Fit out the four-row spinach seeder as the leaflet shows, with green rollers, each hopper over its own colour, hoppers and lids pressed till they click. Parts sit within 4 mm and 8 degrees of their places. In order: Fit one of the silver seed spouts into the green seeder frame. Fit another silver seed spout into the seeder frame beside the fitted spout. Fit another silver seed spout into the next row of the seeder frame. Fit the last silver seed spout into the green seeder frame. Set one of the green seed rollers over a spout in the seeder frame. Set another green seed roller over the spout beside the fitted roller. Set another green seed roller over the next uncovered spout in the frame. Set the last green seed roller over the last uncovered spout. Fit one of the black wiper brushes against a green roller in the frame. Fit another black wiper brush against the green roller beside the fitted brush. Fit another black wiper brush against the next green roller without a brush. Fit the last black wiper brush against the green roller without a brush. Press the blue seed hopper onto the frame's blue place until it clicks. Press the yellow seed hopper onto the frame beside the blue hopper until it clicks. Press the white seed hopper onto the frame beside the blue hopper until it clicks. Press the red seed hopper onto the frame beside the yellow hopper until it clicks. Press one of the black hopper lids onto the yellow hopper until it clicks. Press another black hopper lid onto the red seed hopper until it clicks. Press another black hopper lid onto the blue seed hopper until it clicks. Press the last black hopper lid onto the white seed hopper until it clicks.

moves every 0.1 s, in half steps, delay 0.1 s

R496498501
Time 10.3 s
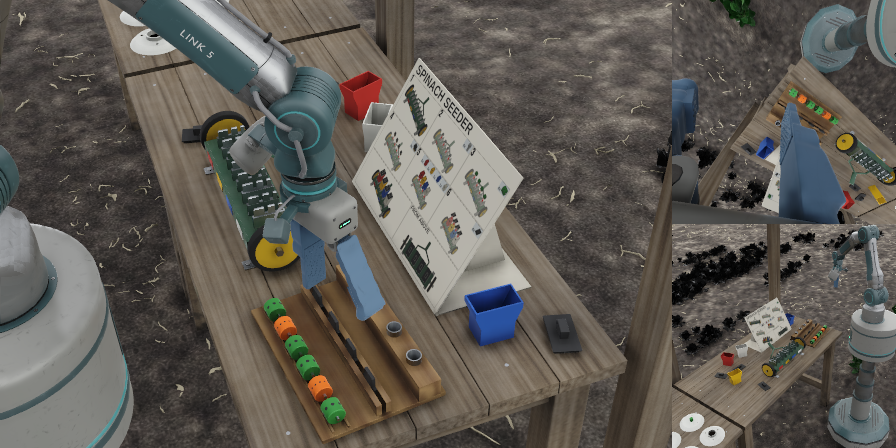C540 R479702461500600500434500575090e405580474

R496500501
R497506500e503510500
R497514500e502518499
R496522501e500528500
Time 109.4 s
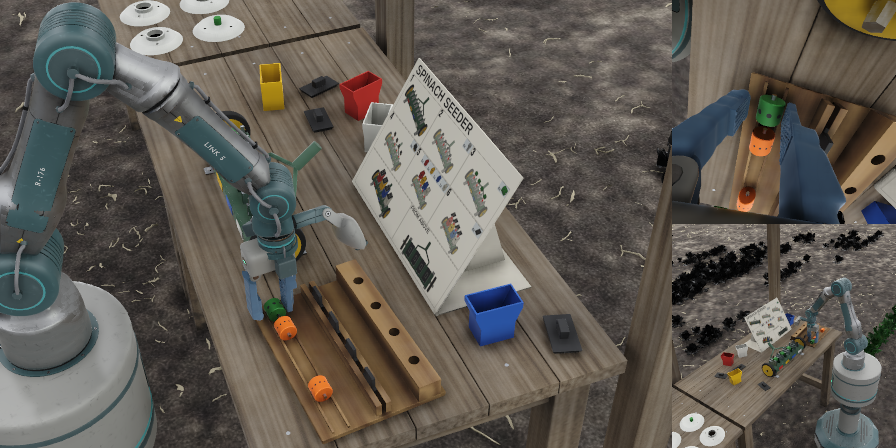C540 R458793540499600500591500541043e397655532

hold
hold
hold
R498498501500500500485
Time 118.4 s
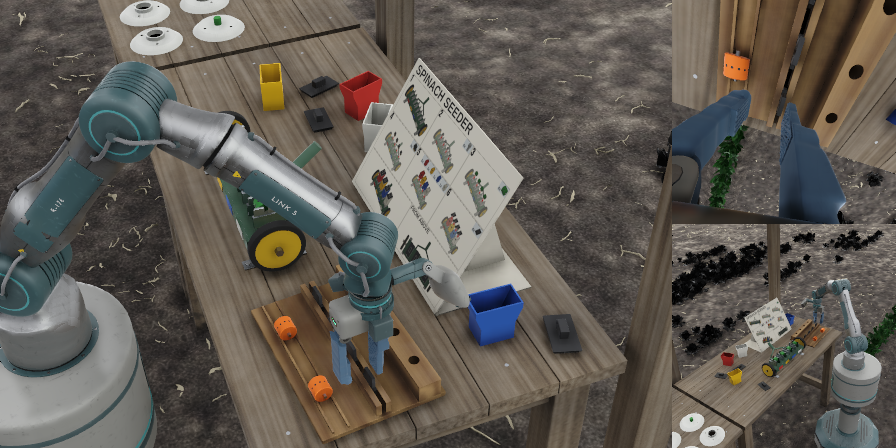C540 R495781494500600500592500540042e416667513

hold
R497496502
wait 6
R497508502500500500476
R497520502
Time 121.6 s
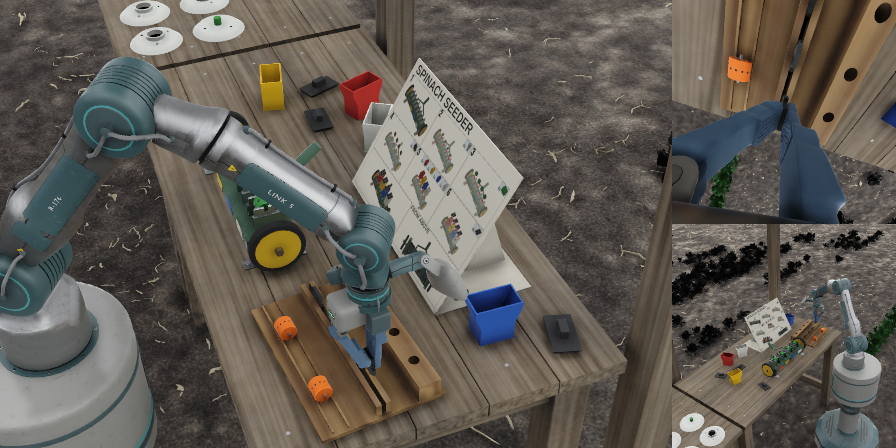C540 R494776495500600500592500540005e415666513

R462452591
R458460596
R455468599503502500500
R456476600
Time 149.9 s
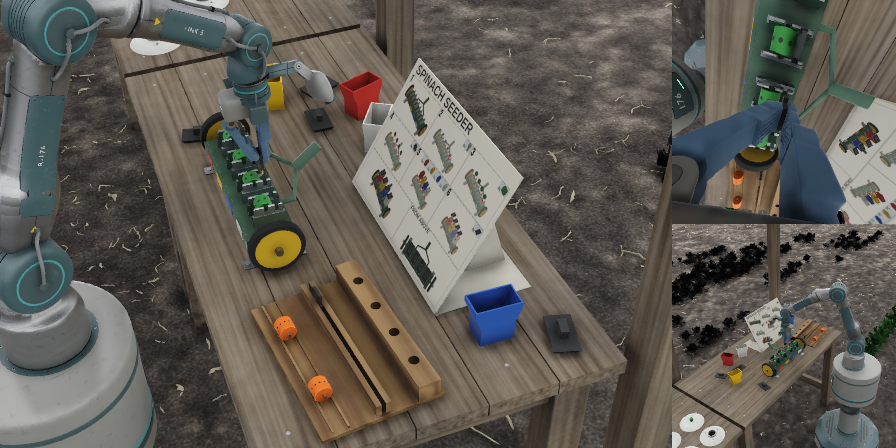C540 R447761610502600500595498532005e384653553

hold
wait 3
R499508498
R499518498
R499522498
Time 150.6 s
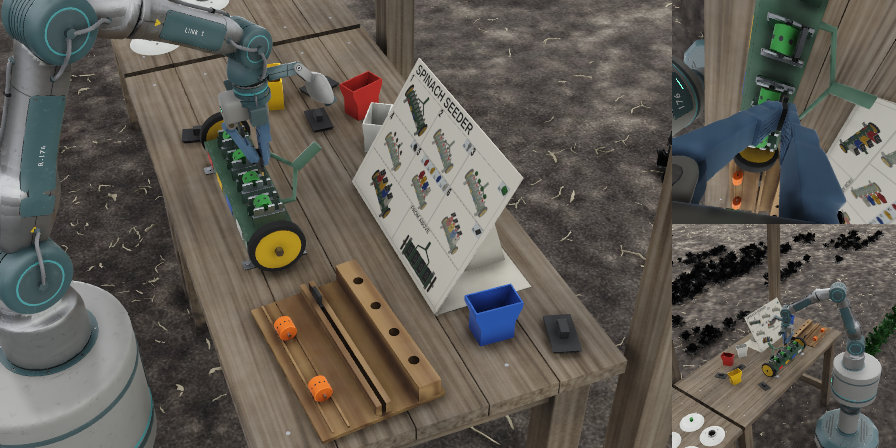C540 R447763610502600500595498532005e384654553

R499522498
R497522500
R497520500
R499518498
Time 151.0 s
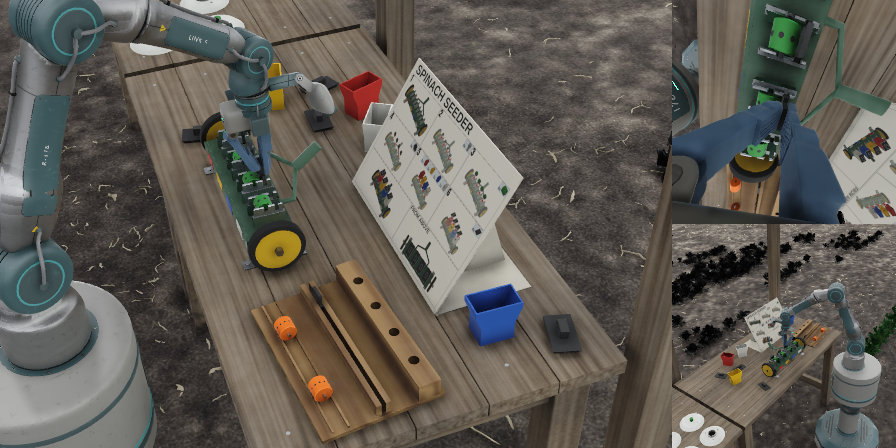C540 R447768610502600500595498532005e386655554

R499516498
R499510498
hold
hold
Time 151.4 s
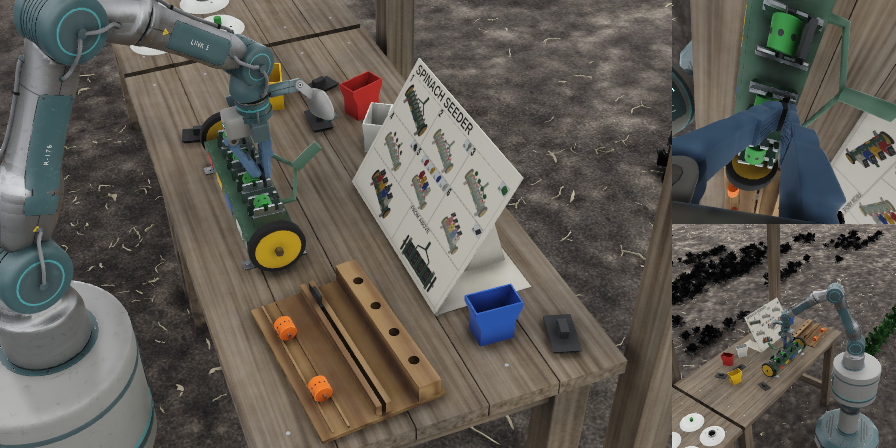C540 R447771610502600500595498532005e387655556

hold
R499496498499500498510
R499496498500500500508
hold
R498500497500500500500
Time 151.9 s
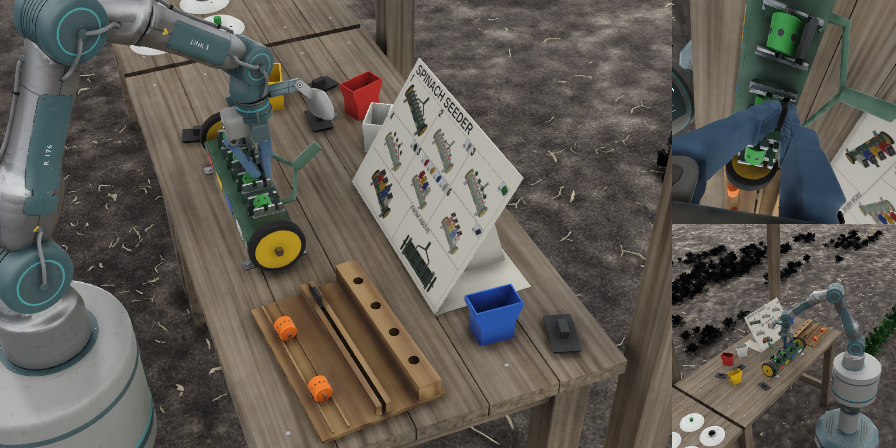C540 R447771610502600500595498532012e387655556

hold
hold
hold
hold
R502490499
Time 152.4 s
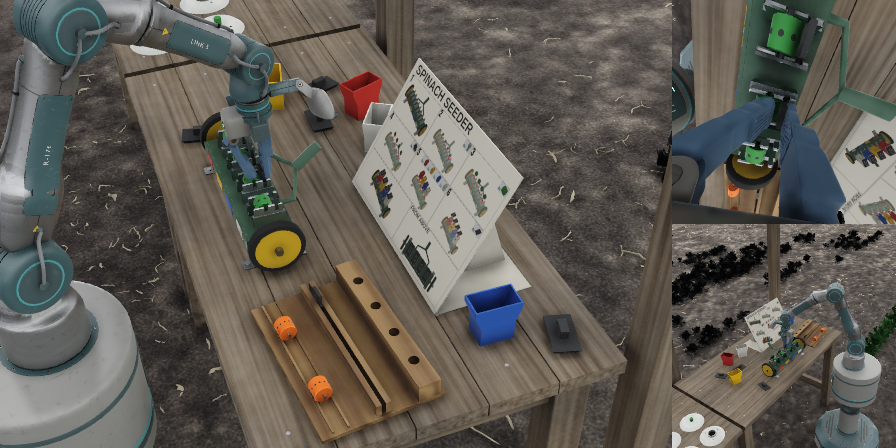C540 R447771610502600500595498532014e387655556

R502476499
R502454499
R500442493
R511446467500498500500
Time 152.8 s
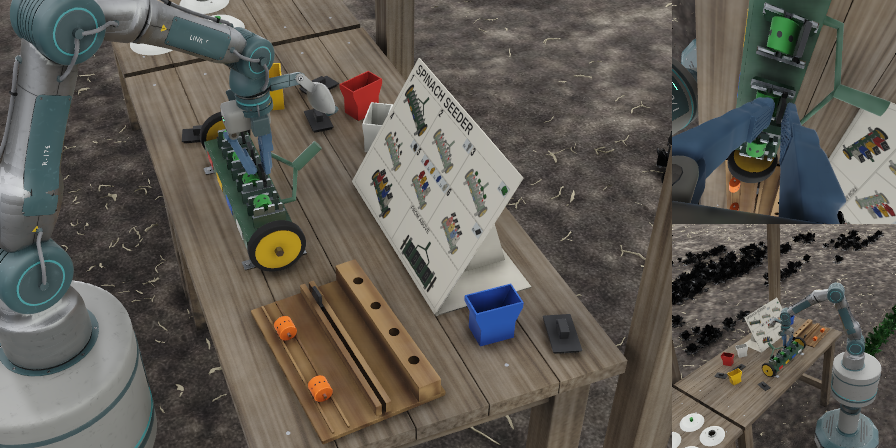C540 R448766610502600500595498532014e385654554

R525462438
R534484414500498500500
R537502404500496500500
R539514403500496500500
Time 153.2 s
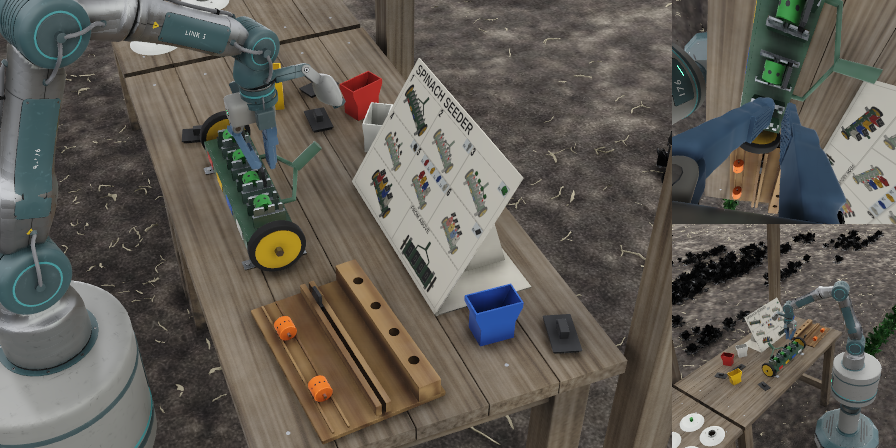C540 R452758598502600501594498533014e383652547

R537520404498496501500
R536522403
R537524404497496500500
R536528406
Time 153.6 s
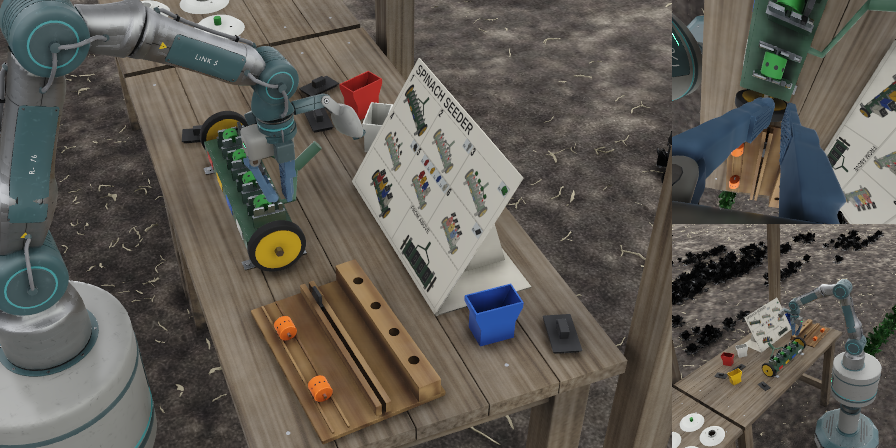C540 R460762578501600501593499536014e385652541

R534534407499496498500
R535538408500496500500
R533542412
R530546422497498500500
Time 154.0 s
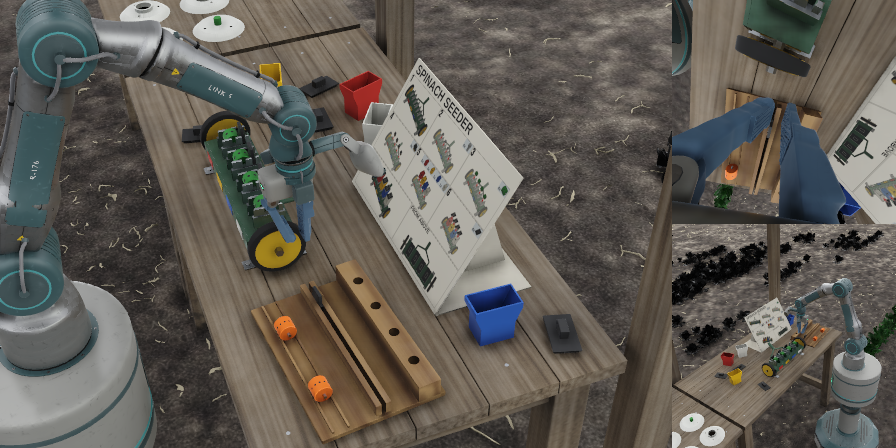C540 R468770558500600501592499538014e391653536

R525546433497496500500
R517536451
R511522470
R502508486
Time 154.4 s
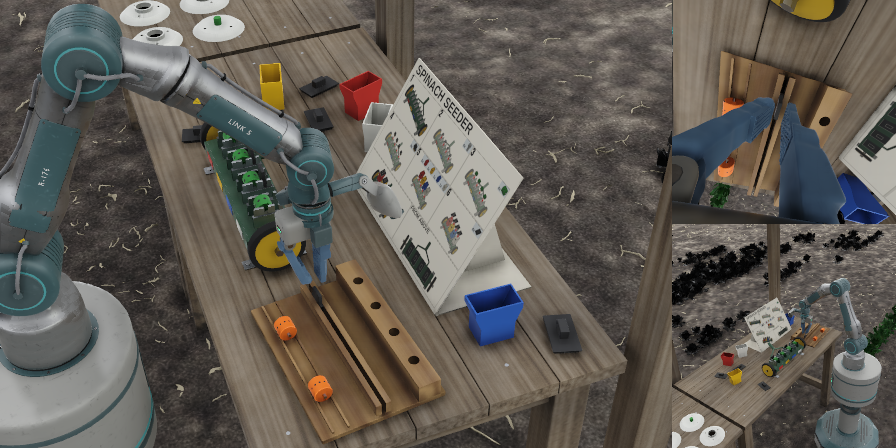C540 R474779544499600501592500540014e400656533

R499502496
hold
hold
hold
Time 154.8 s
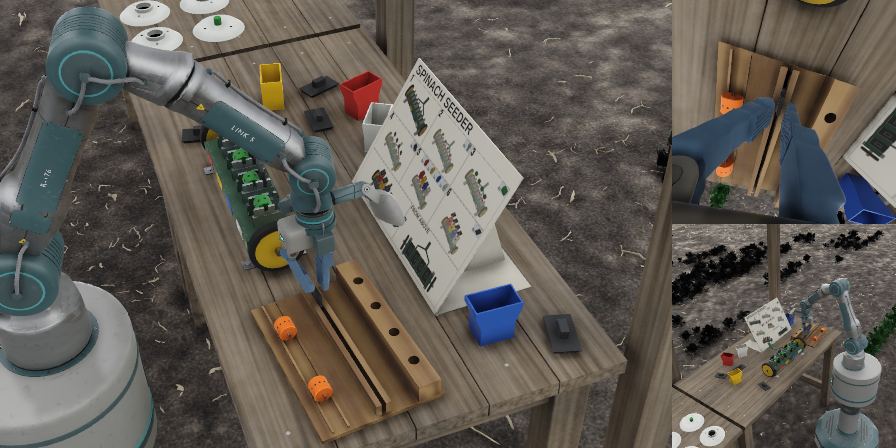C540 R474781542500600500591500540014e401657533

hold
hold
R497496502
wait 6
R496510501500500500504
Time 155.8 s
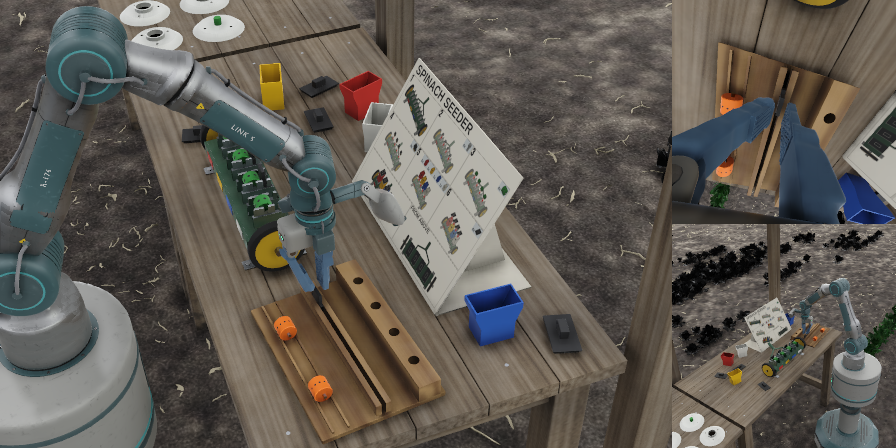C540 R474781542500600500592500540014e401657533

R496522501
R496530501
R497530500
R494524499
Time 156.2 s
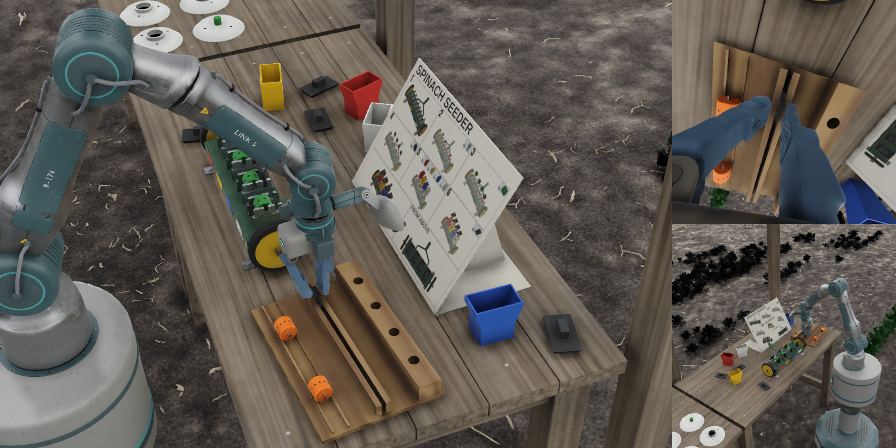C540 R474785542500600500592500540018e403658533

R494514499
R494506499
hold
hold
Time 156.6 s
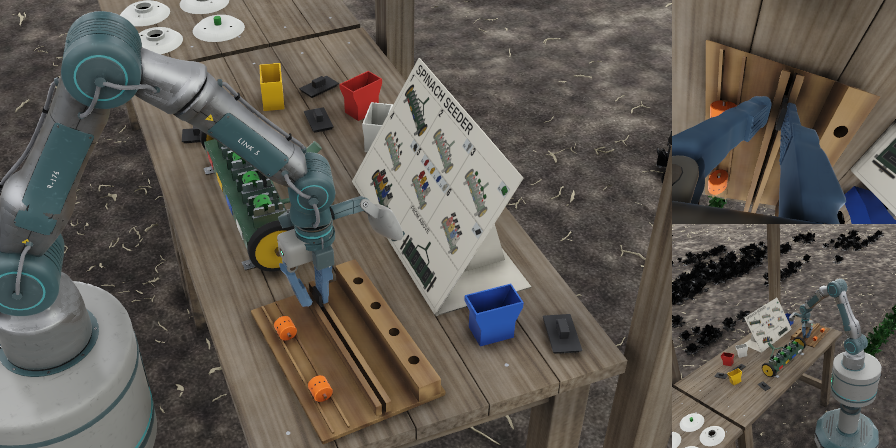C540 R474789542500600500592500540018e405659533

hold
R497496500499500498482
hold
hold
hold
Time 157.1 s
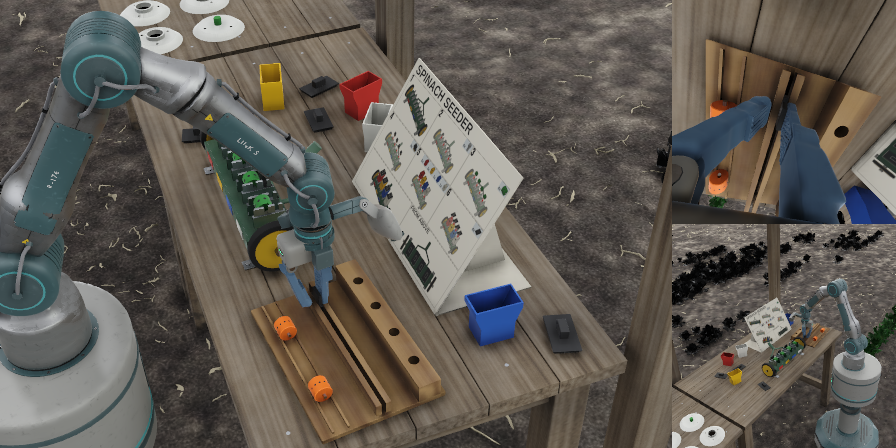C540 R473789542500600500592500540015e405659533

hold
hold
hold
hold
R497486500
